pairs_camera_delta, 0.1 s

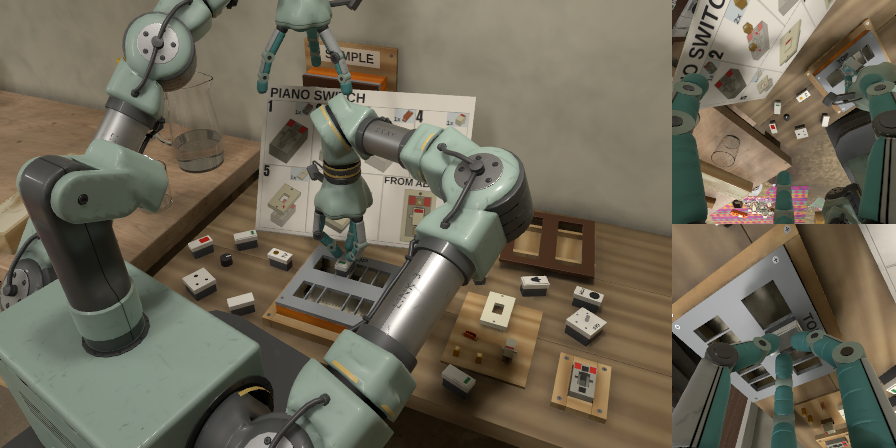R 16 44 975, 4 81 59, 100 -8 4, 14, tips 0 -13 147, 14 8 147, -13 7 147. L -48 -253 965, 4 81 59, 79 34 -51, 142, tips 0 82 147, 71 -41 147, -71 -41 147. Base. Camera 707, -4 -80 -59

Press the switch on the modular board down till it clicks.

R: position x=+0 y=+1 z=+1 grip=-10 thumb thumb_x=+0 thumb_y=+6 thumb_z=+0 index index_x=-5 index_y=-3 index_z=+0 middle middle_x=+5 middle_y=-3 middle_z=+0 | L: position x=+0 y=+0 z=+0 rotation rx=+0.1 ry=+0.0 rz=+0.0
